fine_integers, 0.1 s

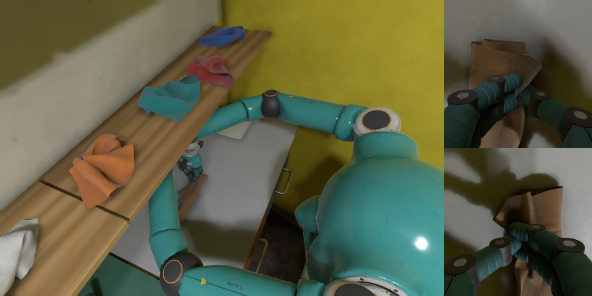R 601 -111 862, 11 1 -99, -99 0 -11, 0, tips 0 -3 145, 12 0 146, -12 0 146. L 600 49 864, 12 0 -99, 99 1 12, 0, tips 0 9 146, 12 -3 147, -12 -4 147. Base. Camera 173 393 1659, 34 -61 -71, -91 -42 -7
60090,-11072,86246,-21600,21606,-1068,0,0,-344,14477,1152,-49,14599,-1151,-28,14646,60029,4945,86434,21561,21676,1271,0,0,856,14598,1152,-349,14707,-1152,-418,14737,0,0,0

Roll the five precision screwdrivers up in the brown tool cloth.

60959,-11100,85747,-21565,21543,-1158,0,0,78,14300,1152,-363,14482,-1152,-463,14475,60891,4917,85934,21552,21666,1285,0,0,-2,14245,1151,288,14442,-1151,325,14447,24,5,2
